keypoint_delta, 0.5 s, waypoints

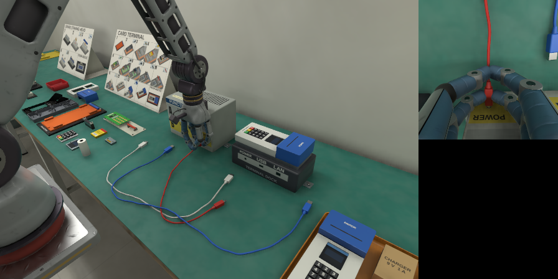R -68 476 701, -1 100 -1, -73 0 68, 0, tips 18 -2 146, 18 6 148, -18 11 146, -18 -10 147. Base. Camera 525, -3 55 83, 100 6 0

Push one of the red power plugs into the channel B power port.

R503498504503500502503500502t500528481i500458468m500460472r500540472 B500500500
